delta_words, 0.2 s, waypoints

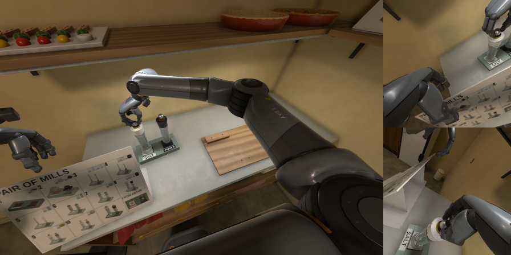R -266 420 425, 0 100 1, -99 0 -13, 17, tips 16 30 123, 25 65 125, 6 62 124, -13 40 64. L -447 347 190, 18 94 -30, 50 -35 -79, 59, tips 17 -9 124, 27 -85 125, 6 -85 125, -16 -85 121. Base. Head -16 47. Camera 683, 0 73 68, 100 0 0

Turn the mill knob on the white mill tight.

R right 1 up 1 near 1 cw 21 close 15t501511497i499493498m500496498r500500497 L right 1 up 1 near 1 tipaway 0 open 1t500500500i500500500m500500500r500500500 B500500500
